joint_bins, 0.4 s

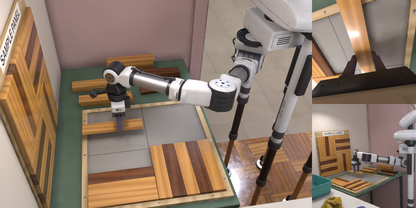R joints -52 101 90 90 -97 -93 -31, 794 76 75, 1 8 -100, -12 -99 -8, 44. Torso joints 536. Base. Camera 904 984 977, -20 -72 -67, -96 27 0

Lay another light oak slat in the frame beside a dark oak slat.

105 126 131 112 139 129 166 82 129 128 128 128
